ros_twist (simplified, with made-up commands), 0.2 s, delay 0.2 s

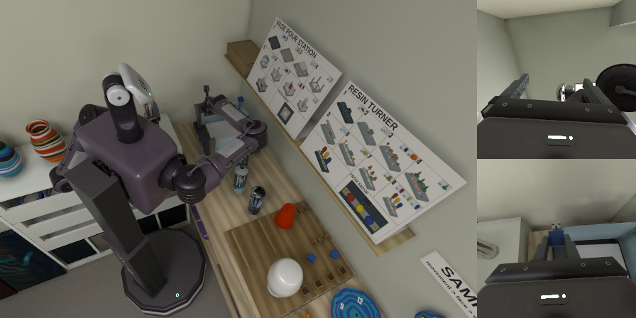R 585 168 222, 40 64 -66, 85 -53 0, 30. L 231 185 429, 0 0 100, -95 32 0, 110. Base. Camera -255 -559 1174, 55 30 -78, 58 -81 9

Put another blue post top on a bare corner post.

right_twist: {linear: {x: 0.008, y: 0.013, z: -0.050}, angular: {x: -0.01, y: 0.03, z: 0.00}}
right_gripper: {position: 0.000}
left_twist: {linear: {x: 0.000, y: -0.003, z: 0.001}, angular: {x: 0.00, y: 0.00, z: 0.00}}
left_gripper: {position: 0.110}
cmd_vel: {linear: {x: 0.000, y: 0.000}, angular: {z: 0.00}}
